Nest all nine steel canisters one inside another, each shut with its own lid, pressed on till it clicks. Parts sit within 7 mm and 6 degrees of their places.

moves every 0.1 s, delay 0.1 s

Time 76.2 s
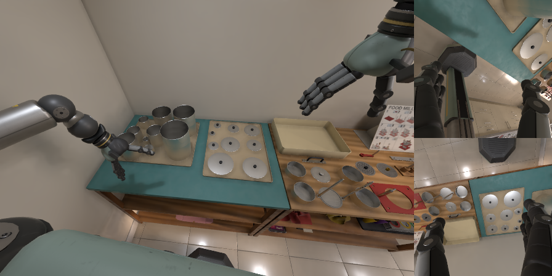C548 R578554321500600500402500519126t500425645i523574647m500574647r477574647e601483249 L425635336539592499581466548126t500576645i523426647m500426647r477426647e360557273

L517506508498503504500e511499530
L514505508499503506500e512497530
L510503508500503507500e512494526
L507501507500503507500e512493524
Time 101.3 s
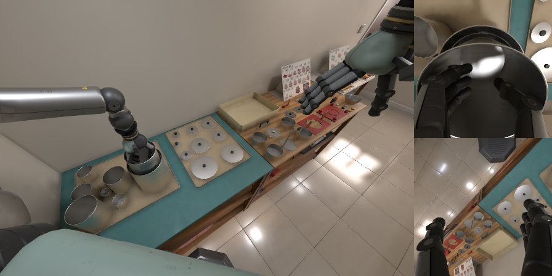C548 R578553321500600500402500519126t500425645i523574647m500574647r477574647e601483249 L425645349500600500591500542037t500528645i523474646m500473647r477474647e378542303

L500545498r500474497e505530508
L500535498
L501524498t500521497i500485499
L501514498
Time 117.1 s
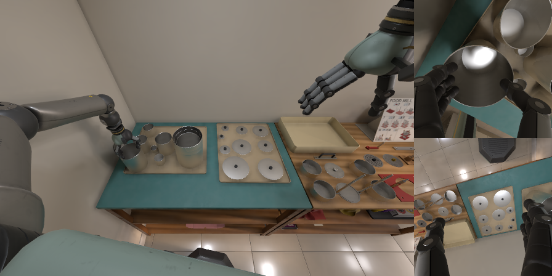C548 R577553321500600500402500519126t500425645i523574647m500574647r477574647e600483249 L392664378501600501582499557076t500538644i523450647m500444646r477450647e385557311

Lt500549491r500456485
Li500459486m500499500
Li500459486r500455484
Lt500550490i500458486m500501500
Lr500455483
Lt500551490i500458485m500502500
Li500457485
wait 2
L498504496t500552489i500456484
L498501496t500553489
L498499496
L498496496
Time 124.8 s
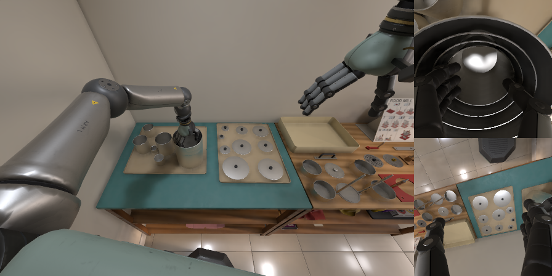C548 R577553321500600500402500519126t500425645i523574647m500574647r477574647e601483249 L473660389504600502584496555070t500543645i523456647m500456646r477456647e434554332

Lt500498500i500504500m500504500r500504500
Lt500495499
Lt500484497i500508499m500508499r500508499
Lt500477495i500512499m500512499r500512499
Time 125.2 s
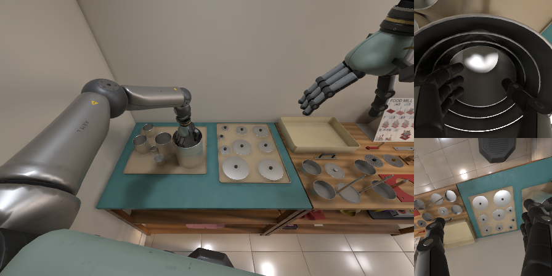C548 R577553321500600500402500519126t500425645i523574647m500574647r477574647e601483248 L473661389503600501584496554062t500540645i523461647m500460646r477460647e434554331

Lt500504500i500499500m500499500r500499500
L499499499t500511502m500495501
L498499499r500494501
hold
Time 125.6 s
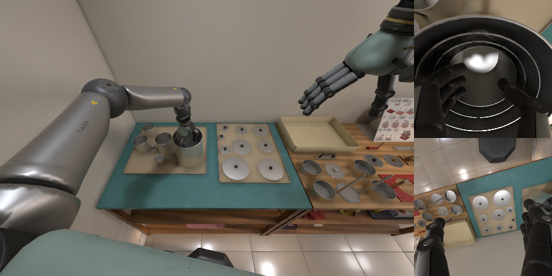C548 R577553321500600500402500519126t500425645i523574647m500574647r477574647e601483248 L473661389503600501584496554057t500537644i523463646m500462646r477462646e434554331

hold
hold
hold
L500487498
L500475499500500501500
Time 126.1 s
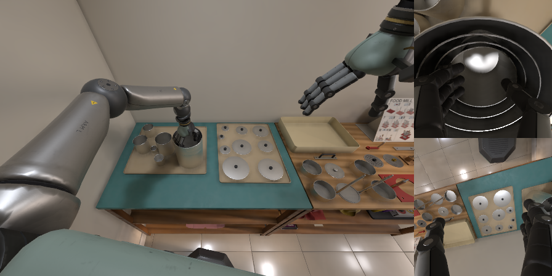C548 R577553321500600500402500519126t500425645i523574647m500574647r477574647e601483248 L472660389503600501584497554062t500540645i523461646m500461647r477461647e433554331

L499465499499500502500
L499463498499500502500
L500468498499500502500
L500477498
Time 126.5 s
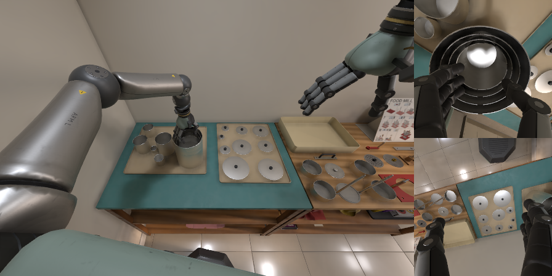C548 R577553321500600500402500519126t500425645i523574647m500574647r477574647e601483248 L472646389501600501584499555062t500540645i523461646m500461647r477461647e432546331

L500488499500500501500e509493500
L500496499e507496500
hold
hold
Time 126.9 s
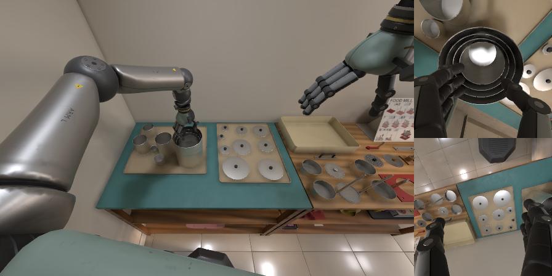C548 R577553321500600500402500519126t500425645i523574647m500574647r477574647e600483248 L472641389500600500584500555062t500540645i523461646m500461647r477461647e433541330

hold
Lt500505501i500490502m500495501r500491501
Lt500514503i500471501m500484502r500474500
Lt500528501i500458495m500473501r500458495
Lt500527500i500456487m500472499r500455487
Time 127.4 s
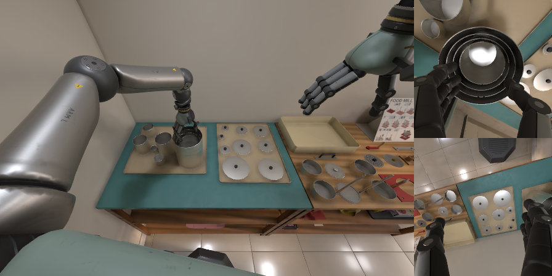C548 R577553321500600500402500519126t500425645i523574647m500574647r477574647e600483248 L473641389500600500584500555081t500549647i523442649m500450649r477444648e433541330

Lt500522498i500469486m500481498r500467485
Li500483489r500483490
Lt500506498i500488491r500491493
Lr500494496
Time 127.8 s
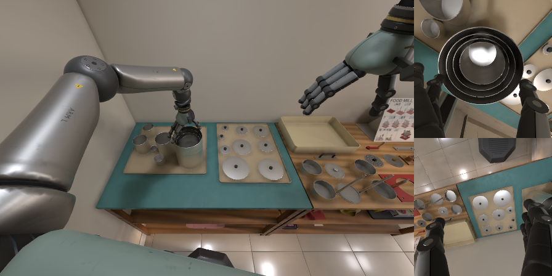C548 R577553321500600500402500519126t500425645i523574647m500574647r477574647e600483248 L473641389500600500584500555126t500574646i523404634m500427647r477404634e434541330

L498499498t500500499m500501500r500494496
L491497497t500496500m500505500
L481495496500499500500t500493500m500508500
L466496494500498500500t500490499m500509499
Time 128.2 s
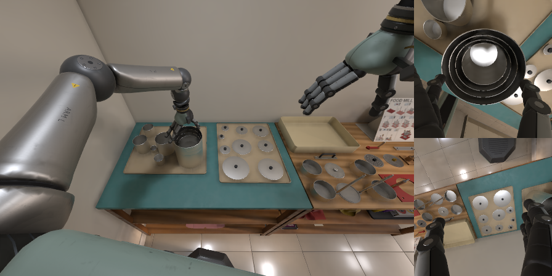C548 R577553321500600500402500519126t500425645i523574647m500574647r477574647e600483248 L470641388500600500584500555124t500572646i523397629m500430647r477398630e432541330

L453498492500498500500t500490499m500510499
L445499490500498500500t500491499m500510499
L444498490500498500500t500493500m500510500
L445498490500498500500t500494500m500510500e461504486
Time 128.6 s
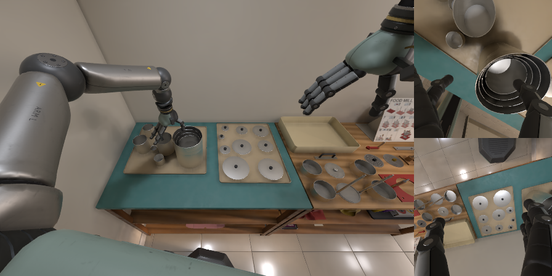C548 R577553321500600500402500519126t500425645i523574647m500574647r477574647e601483248 L450640385500600500582500557099t500560645i523397629m500443646r477399630e417539327

L447498490500498500500t500494500m500511500e464505485
L446499490500498500500t500493500m500511500e469502485
L447498491500498500500t500492500m500512500e473502485
L445498491500497500500t500491500m500512500
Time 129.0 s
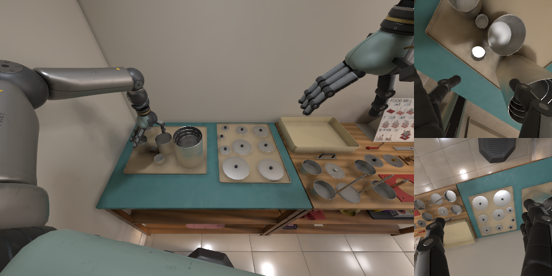C548 R577553321500600500402500519126t500425645i523574647m500574647r477574647e601483248 L426640382500600500580500560080t500554645i523397629m500456646r477399630e399539319

L447498490t500491500m500512500
L457498492500499501500t500491500m500511500
L469499494500498501500t500491500m500511500
L484499496t500491500m500511500
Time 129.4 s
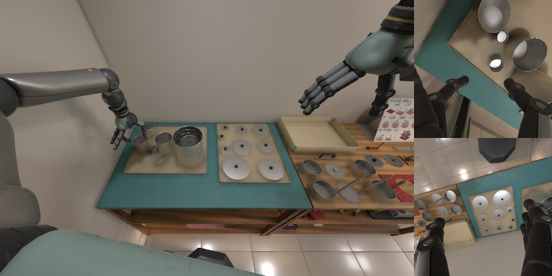C548 R578553321500600500402500519126t500425645i523574647m500574647r477574647e601483249 L405639379500600500578500562056t500544645i523397629m500470647r477399630e388540312

Lt500491500m500505500
L501498499t500490500m500504500
Lt500489500
Lt500488500
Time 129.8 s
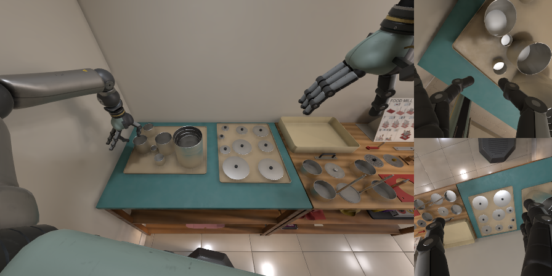C548 R578553321500600500402500519126t500425645i523574647m500574647r477574647e601483248 L402639378500600500578500563038t500534645i523397629m500478647r477399630e386540310

Lt500496499m500506499
L501499498t500489497i500503502m500518494r500501501
Lt500497499i500501500m500499500r500499499
Lt500496499m500499500
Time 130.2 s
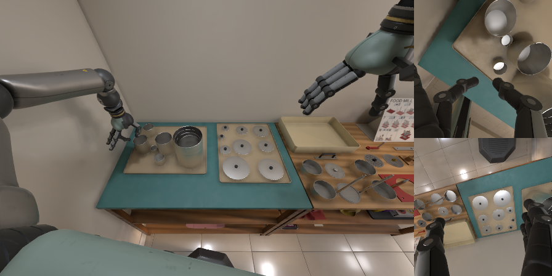C548 R577553321500600500402500519126t500425645i523574647m500574647r477574647e601483249 L402639378500600500578500563017t500524644i523399631m500489644r477399631e386540310

L502498499t500500501i500498498m500491503r500498498
hold
Lt500500501i500499500
B501499497
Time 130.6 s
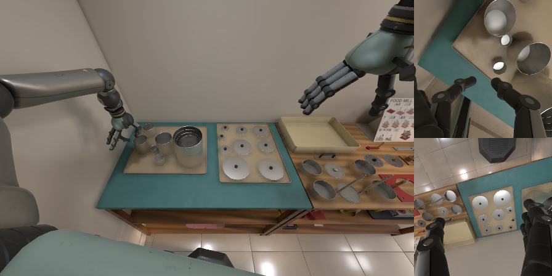C548 R577553321500600500402500519126t500425645i523574647m500574647r477574647e601483248 L402639378500600500578500563024t500523645i523398629m500481646r477399631e386540310

Lr500497497 B504498488
B509495475
B514492463
B518490452
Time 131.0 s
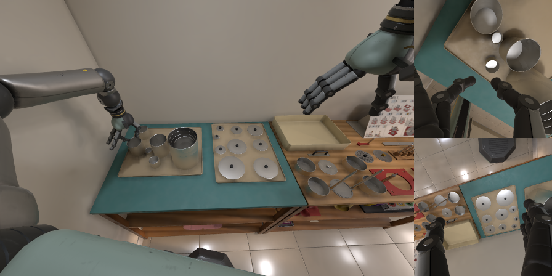C548 R578552321501600500402501519126t500425645i523574647m500574647r477574647e601483251 L403639379500600500578500563025t500522645i523397629m500480647r477399631e386540309

B521488443
B523485435
B525484428
B526484426
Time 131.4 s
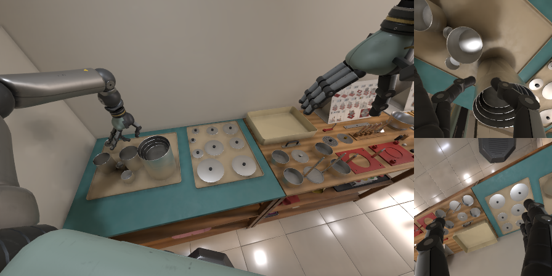C548 R578553321500600500402500519126t500425645i523574647m500574647r477574647e599483250 L403640378500600500578500563025t500522645i523398629m500480647r477399631e384540306

B526483425
B525483427
L501499498 B524485431
B521487439
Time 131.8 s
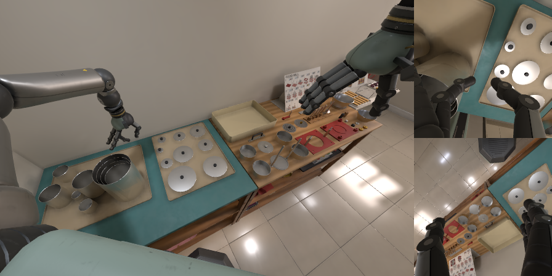C548 R578553321500600500402500519126t500425645i523574647m500574647r477574647e599483249 L402639378500600500578500563025t500522645i523398629m500480647r477399631e383540306

B519489447
B515491457
B511493469
B507496481
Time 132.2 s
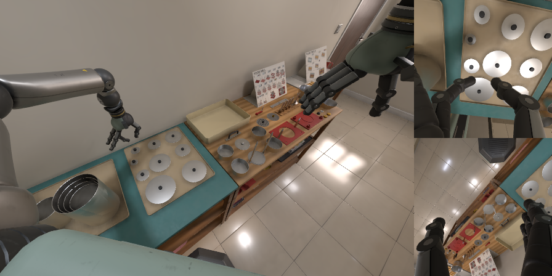C548 R577553320500600500402500519126t500425645i523574647m500574647r477574647e599482248 L402639378499600500578501563025t500522645i523398629m500480647r477399631e384540307

hold
hold
hold
hold
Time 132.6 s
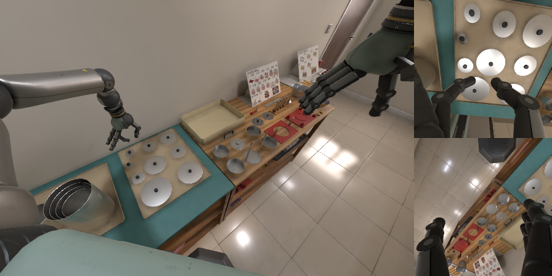C548 R577553321500600500402500519126t500425645i523574647m500574647r477574647e601483248 L402639378500600500578500563025t500522645i523398629m500480647r477399631e386540310

hold
hold
hold
hold
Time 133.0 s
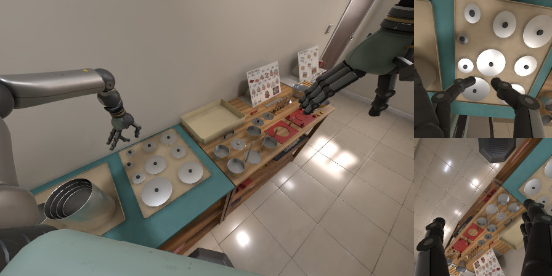C548 R578553321500600500402500519126t500425645i523574647m500574647r477574647e601483248 L402639378500600500578500563025t500522645i523398629m500480647r477399631e386540310

hold
L493513497e500512502
L485528497e498522502
L479539497500499500500e497528502
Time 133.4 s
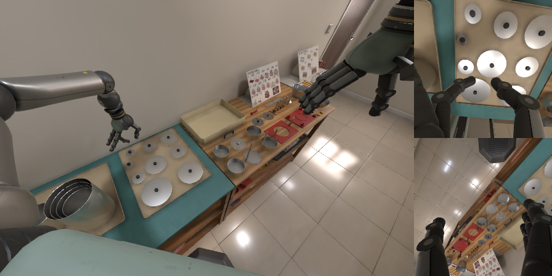C548 R577552321500600500402500519126t500425645i523574647m500574647r477574647e601482249 L400643378500600500578500563025t500522645i523398629m500480647r477399631e386542311

L477543497e500529502
L477545496500499500500
L477545496
L477544495501499500500
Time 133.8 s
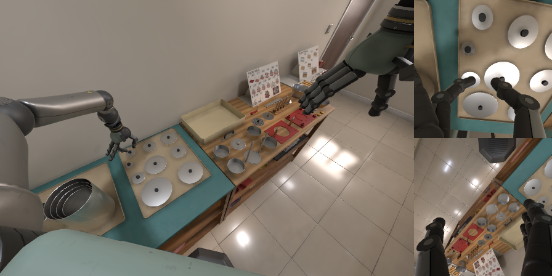C548 R578553321500600500402500519126t500425645i523574647m500574647r477574647e601483248 L390663377500600499577501564025t500522645i523398629m500480647r477399631e386554311

L478542495
L482534496501499500500
L486526497
L494513498
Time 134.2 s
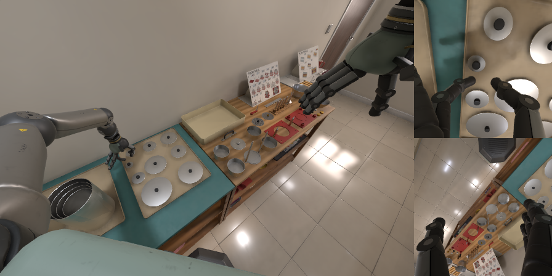C548 R578553321500600500402500519126t500425645i523574647m500574647r477574647e601483248 L381680376500600500576500565025t500522645i523398629m500480647r477399631e389565313

L499503498
hold
hold
hold
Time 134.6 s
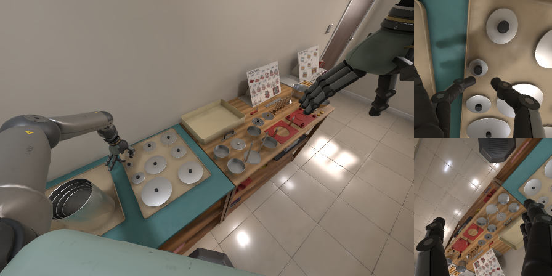C548 R578553321500600500402500519126t500425645i523574647m500574647r477574647e601483248 L380683376500600500576500565025t500522645i523398629m500480647r477399631e390568313

hold
R501500499 L501499499
hold
hold
L501498499
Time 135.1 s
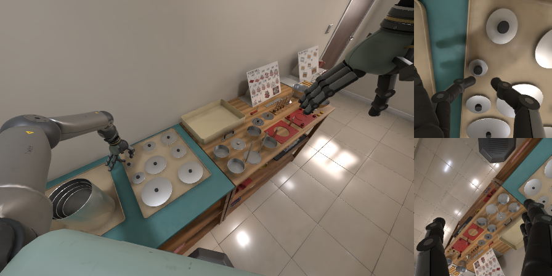C548 R578553321500600500402500519126t500425645i523574647m500574647r477574647e601483249 L380683376500600500576500565025t500522645i523398629m500480647r477399631e390568313

hold
hold
L497508495
L493518492
L494519493
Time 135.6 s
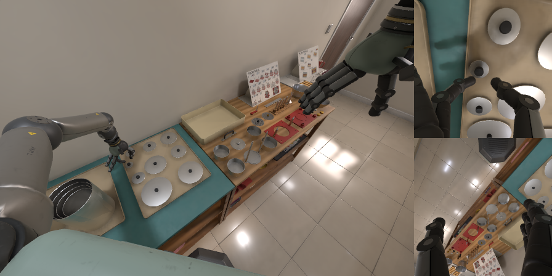C548 R578553321500600500402500519126t500425645i523574647m500574647r477574647e601483249 L379686375500600500576500565025t500522645i523398629m500480647r477399631e390569313

L499516497
L501512498
L501509498
L501504498
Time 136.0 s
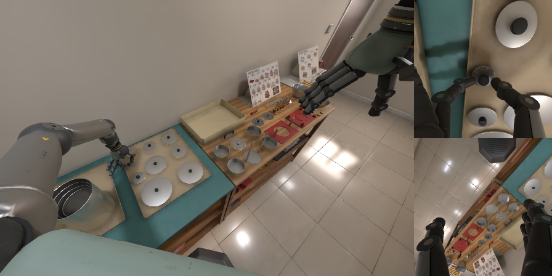C548 R578553321500600500402500519126t500425645i523574647m500574647r477574647e601483248 L378693374500600500576500565025t500522645i523398629m500480647r477399631e393575313

Lt500498500m500502500r500498498
L501499499t500495500m500505500
L501500499m500505500
Lt500495500m500505500
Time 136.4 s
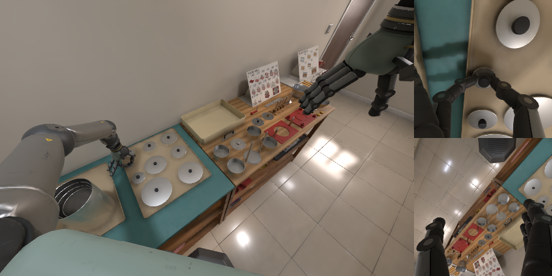C548 R578553321500600500402500519126t500425645i523574647m500574647r477574647e601483249 L378694374500600500576500565021t500520645i523398629m500482647r477400631e394576314

Lt500501500m500505500
Lt500501500m500506500
Lt500493498m500509497r500498498
Li500502501r500499499
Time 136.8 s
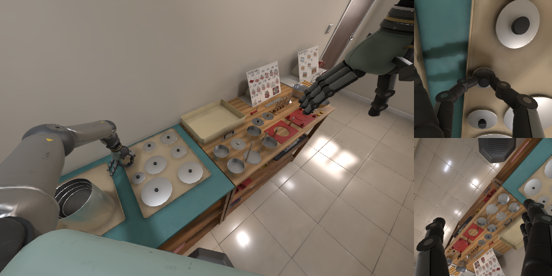C548 R578553321500600500402500519126t500425645i523574647m500574647r477574647e601483249 L377694375500600500576500565018t500521645i523398629m500485647r477400632e394576314

Lt500491498i500502502r500500499
L501498498t500492497i500503502m500509496r500500499
L500487498500499500500t500492497i500505504m500511495r500500499
L499475498500498500500t500491497m500513495r500499499
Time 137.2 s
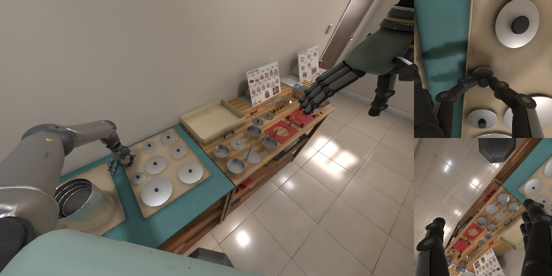C548 R578553321500600500402500519126t500425645i523574647m500574647r477574647e601483249 L378693374500600500576500565015t500518645i523401632m500486647r477404635e394576314

L498473496500495500500t500491497i500505504m500514495
L495476494500490500500t500490496m500515494r500498498
L492477492500486500500t500489496i500504502m500516493
L491474491500483500500t500488496i500503502m500518493r500498498
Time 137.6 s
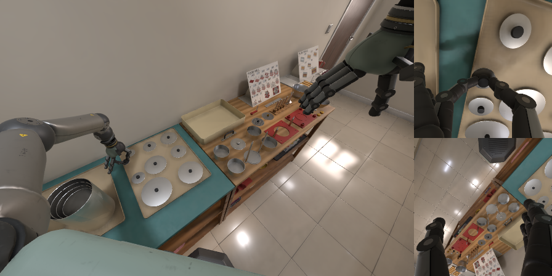C548 R578553321500600500402500519126t500425645i523574647m500574647r477574647e601483249 L376683373500600500568500573014t500517645i523406636m500486646r477407637e387569311

L490473490499482500500t500487495m500519492
L490473490499482500500i500502501m500520491r500497497
L490474491500482500500t500486494i500502501m500521490
L490474490500482500500t500485494i500502501m500522489r500496497
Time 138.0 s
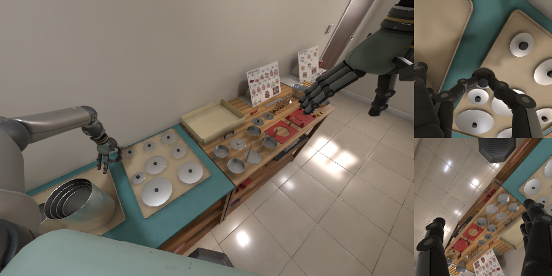C548 R578553321500600500402500519126t500425645i523574647m500574647r477574647e601483249 L371672369500600500546500589014t500517645i523410638m500486646r477409638e380562305

L491474490500482500500i500502501m500523489r500496497
L490473491500481500500t500484493m500524488r500497498
L490473491499482500500t500483493i500502502m500526488
L490474490499483500500t500482492i500502502m500527486
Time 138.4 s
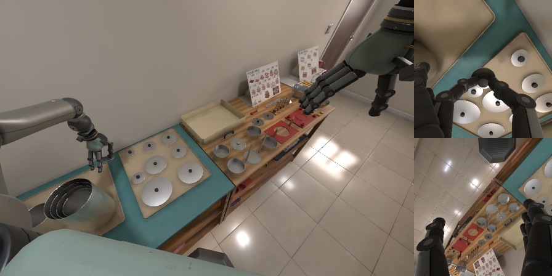C548 R578553321500600500402500519126t500425645i523574647m500574647r477574647e601483249 L366661366500600501519499598013t500517645i523412639m500486646r477408638e374558298

L491473491500482500500
L490474490500482500500t500481491i500503501m500529485r500501500
L491474491500483500500
L491475491499486500500t500479490i500502501m500531483r500501501
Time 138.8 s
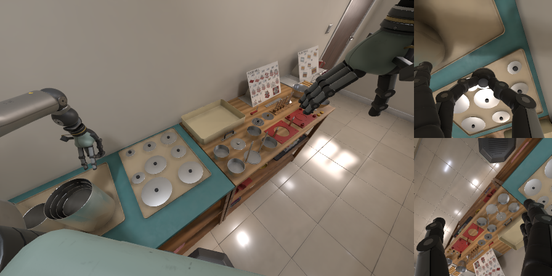C548 R578553321500600500402500519126t500425645i523574647m500574647r477574647e601483249 L362649362500600501492500600013t500517645i523415641m500486646r477408637e369554292

L491475491499490500500i500501501m500532482r500506503
L491476491500494500500
L495485494t500477489i500502501m500534480r500501501
L499495497
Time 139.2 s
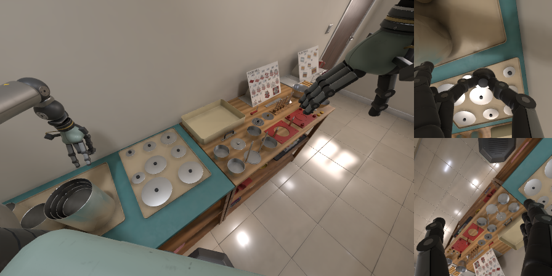C548 R578553321500600500402500519126t500425645i523574647m500574647r477574647e601483249 L357640359500600500478500598013t500517644i523416642m500486646r477415643e367552288

Lt500476488i500503501m500536478r500494496
hold
Lt500475487i500502501m500538476r500499499 B499500501
B492503507
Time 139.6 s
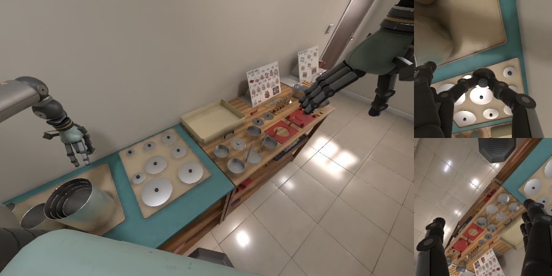C548 R578553321500600500402500519126t500425645i523574647m500574647r477574647e601483249 L357639359500600500479500598012t500516644i523419643m500486646r477412640e366552288

Lt500474486i500502501m500539475r500499499 B479509517
B465514528
B455518537
Lt500474487i500502501 B449520543
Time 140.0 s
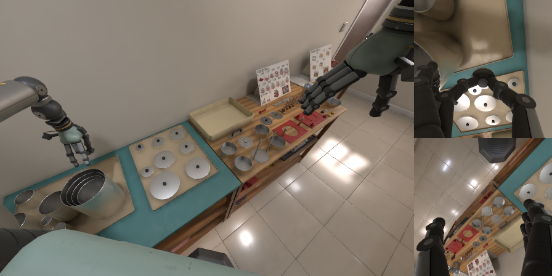C549 R577553320500600499402500519126t500425645i523574647m500574647r477574647e601482246 L356639357500600500479500598012t500516644i523421644m500486646r477415643e366552288

B449520543
B453518540
B463514531
B477509520
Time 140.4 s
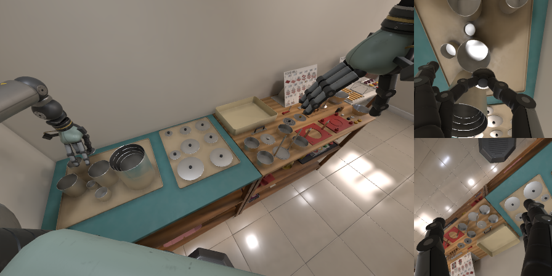C548 R578552322501600500402501519126t500425645i523574647m500574647r477574647e605483251 L358640359501600501479500598012t500516644i523422645m500486646r477416643e371552293

B490504509
hold
hold
hold
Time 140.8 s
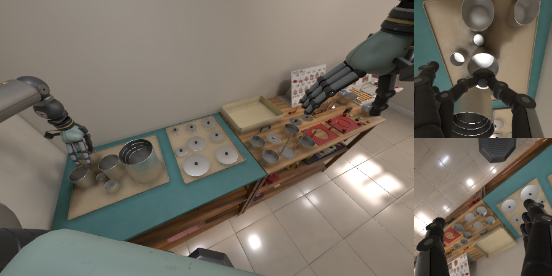C548 R579553322500600500402500519126t500425645i523574647m500574647r477574647e601483250 L358639359500600500479500598012t500516644i523422645m500486646r477416643e366552289

hold
hold
hold
hold
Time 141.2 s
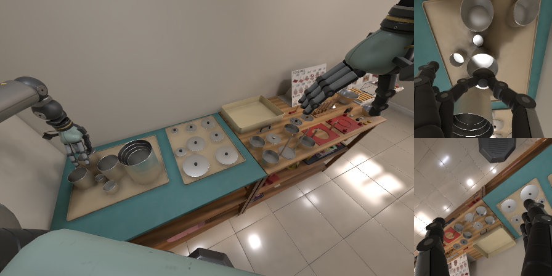C548 R578552321500600500402500519126t500425645i523574647m500574647r477574647e601483249 L357640358500600500479500598012t500516644i523422645m500486646r477416643e367552288

hold
hold
L501512499
L500527497
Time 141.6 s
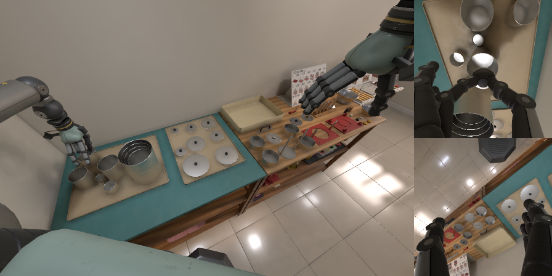C548 R578553321500600500402500519126t500425645i523574647m500574647r477574647e601483249 L357640359500600500479500598012t500516644i523422645m500486646r477416643e366552288

R499498496 L500537496
L501540497
L501533498
L502524499
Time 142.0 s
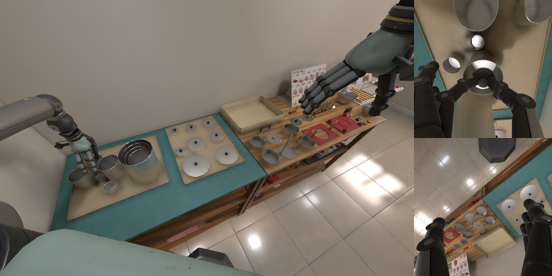C548 R578552321500600500402500519126t500425645i523574647m500574647r477574647e601483249 L357657358500600500479500598012t500516644i523422645m500486646r477416643e368556290

L502512499
hold
hold
hold
